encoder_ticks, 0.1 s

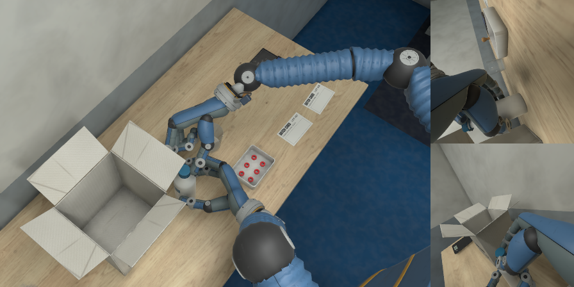R joints 94 34 75 74 -30 -37 -3, 772 -16 203, -37 67 -65, 88 48 0, 12, tips 26 48 198, 28 101 200, 11 70 102, -18 67 91. L joints 112 -15 29 104 -160 -74 77, 759 -12 78, 82 47 -31, -50 87 0, 60, tips 27 -31 198, 36 -117 200, 7 -117 200, -22 -116 194. Torso joints 340. Camera 417 380 1329, 26 -40 -88, -80 -60 4
3115,2433,2900,2891,1702,1623,2009,12,26,48,198,28,101,200,11,70,102,-18,67,91,3328,1883,2376,3235,232,1205,2929,60,27,-31,198,36,-117,200,7,-117,200,-22,-116,194,340

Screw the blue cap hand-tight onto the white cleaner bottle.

3207,2467,2771,3038,1662,1833,2174,0,30,73,190,32,77,192,11,72,101,-18,68,90,3327,1882,2375,3234,232,1205,2929,45,28,-57,193,37,-103,197,7,-108,198,-22,-112,193,340
